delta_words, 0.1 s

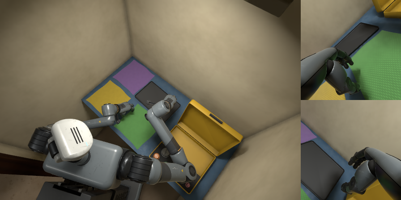R 107 1031 449, 3 100 5, 57 -5 82, 55, tips 17 11 124, 27 82 125, 6 82 125, -13 40 67. L -165 1183 451, 0 100 0, -77 0 -64, 55, tips 17 -11 123, 27 -82 125, 6 -83 124, -13 -41 66. Camera 1261, 0 91 42, 100 0 0

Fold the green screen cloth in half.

R left 18 down 40 near 19 tipnear 1 cw 1 tipleft 1 open 1t500500500i500500500m500499500r500501500 L left 1 down 5 near 1 open 1t500500500i500501500m500500500r500500499
